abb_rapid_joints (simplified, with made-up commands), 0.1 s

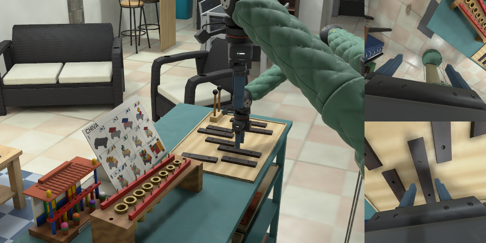R joints 79 89 -109 116 75 -63 51, 518 -590 56, 0 0 -100, -34 -94 0, 48. L joints 119 62 -85 117 -63 110 -120, 589 316 636, 0 0 -100, 0 -100 0, 110. Torso joints 791. Base. Camera 644 1303 1003, 6 -91 -41, -100 -7 0
T_ROB_R: MoveAbsJ [79.2,89.0,-109.2,116.1,75.1,-63.1,50.9], v10, fine, tool0;
T_ROB_R: g_MoveTo 48.0;
T_ROB_L: MoveAbsJ [118.7,62.0,-85.2,116.7,-63.4,110.0,-120.0], v10, fine, tool0;
T_ROB_L: g_MoveTo 110.0;
Set_torso [790.9];
Set_base [0.0,0.0,0.0];

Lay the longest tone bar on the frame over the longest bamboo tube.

T_ROB_R: MoveAbsJ [78.6,88.6,-109.4,115.8,74.8,-62.3,51.1], v30, fine, tool0;
